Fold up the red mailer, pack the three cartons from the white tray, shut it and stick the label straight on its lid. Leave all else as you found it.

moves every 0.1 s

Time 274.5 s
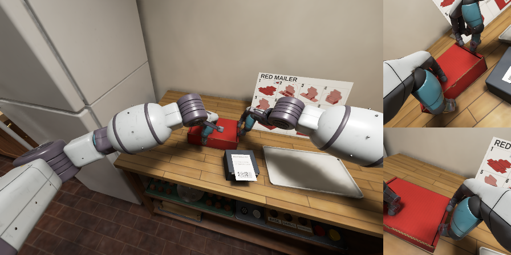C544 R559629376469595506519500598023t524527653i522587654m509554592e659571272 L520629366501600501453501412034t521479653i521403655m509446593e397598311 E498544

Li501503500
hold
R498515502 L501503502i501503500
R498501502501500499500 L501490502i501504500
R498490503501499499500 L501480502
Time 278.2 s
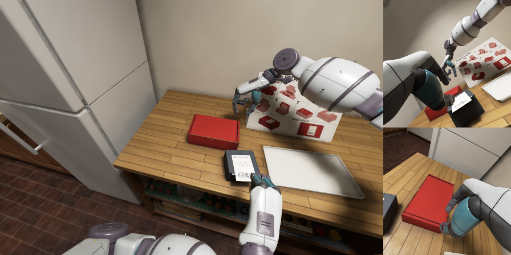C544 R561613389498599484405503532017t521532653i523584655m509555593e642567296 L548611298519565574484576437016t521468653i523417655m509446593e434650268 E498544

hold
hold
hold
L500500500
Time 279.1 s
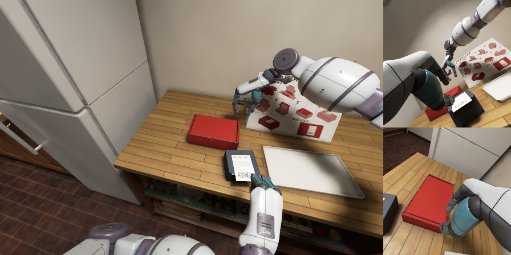C544 R561613389498599484405503533017t521532653i523584655m509555593e642567296 L548611298519565574484576437016t521468653i523417655m509446593e434651268 E498544

L502517511
L503533520e479496501
L502541521e476496501
L501535514e481497500
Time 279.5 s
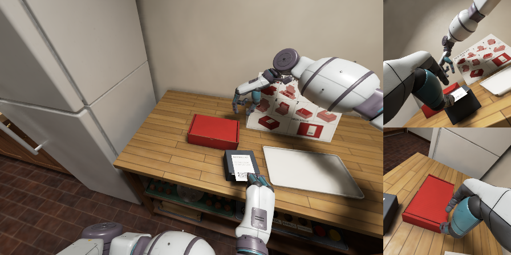C544 R561613390498599484405503533017t521532653i523584655m509555593e642567296 L549621303519565574484576437016t521468653i523417655m509446593e428650269 E498544

L501529510e486499497
L502522511e490499499
L502513513e494497503
L503506516e498497507
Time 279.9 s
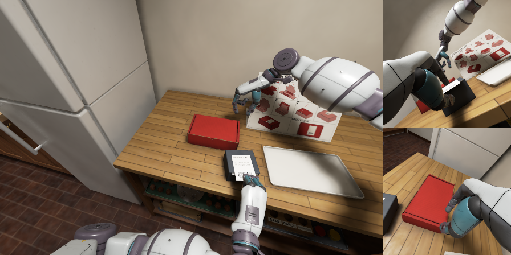C544 R561612389498599484405503533017t521532653i523584655m509555593e642567297 L550630308519565574484576438016t521468653i523417655m509446593e424649268 E498544

L503501517e500496508
L503500516e500496508
L502499510
hold
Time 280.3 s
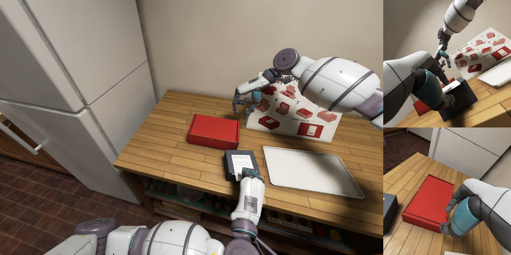C544 R561612389498599484405503533017t521532653i523584655m509555593e642566296 L550630314519565574484576437016t521468653i523417655m509446593e424647271 E498544

hold
Lt500498500i500503500
Lt500494500i501506500
Li501506500
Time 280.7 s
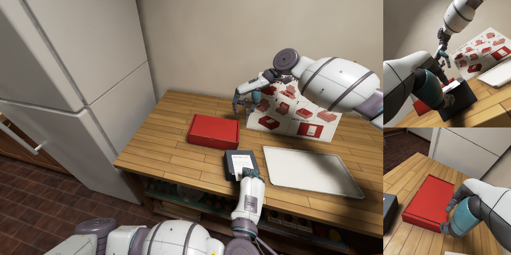C544 R561613389498599484405503533017t521532653i523584655m509555593e642567296 L551630314519565574484576437012t521466653i523419655m509446593e424648271 E498544

Lt500496500i501506500
Lt500496500i500506500
Li500506500
Lt500496500i501506500
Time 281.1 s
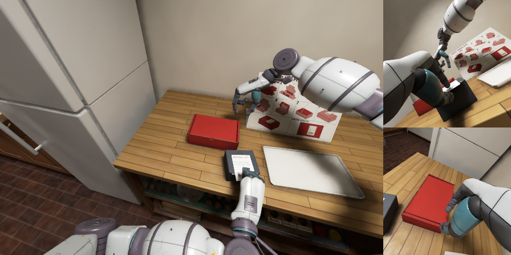C544 R561613389498599484405503533017t521532653i523584655m509555593e642567296 L551630314519565574484576437003t522460653i524427655m508446593e424648271 E498544

Lt500496500i501506500
Lt500496500i501506500
Lt500496500i500502499
Lt500494500
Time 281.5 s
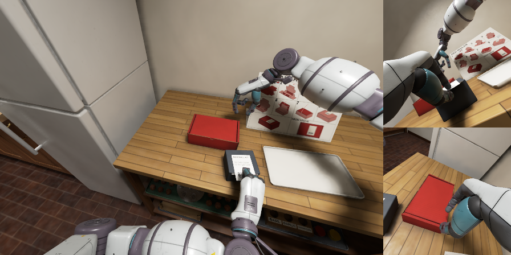C544 R561613389498599484405503533017t521532653i523584655m509555593e642567296 L551630314519565574484576437000t522458654i525432656m508446593e424648271 E498544

Lt500495499i501507498
Lt500492497i501508498m500500498
Lm500500497
Lm500500496
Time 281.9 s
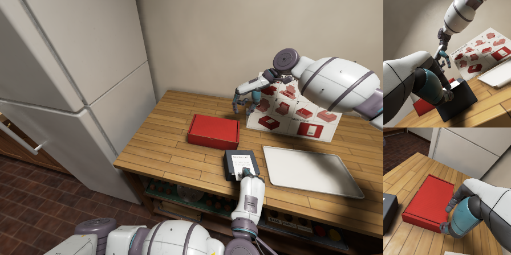C544 R561613389498599484405503533017t521532653i523584655m509555593e642567296 L551630314519564574484576438000t522457653i525434656m508446591e424648271 E498544

Lm500500497
Lm500500498
Lt501492498i502509497m500500498
Lt501491498i502510497m500500498
hold
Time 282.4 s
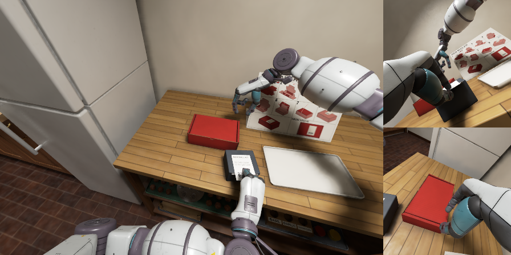C544 R561613389498599484405503533017t521532653i523584655m509555593e642567296 L551630314519564574484577438000t522456653i525433656m509446587e424648271 E498544

L500499497t501490497i502512496m500500498
L499494492t501489496i502513495m500500497
L497489484
L496484476t501490497i502516494m500499498e505504495
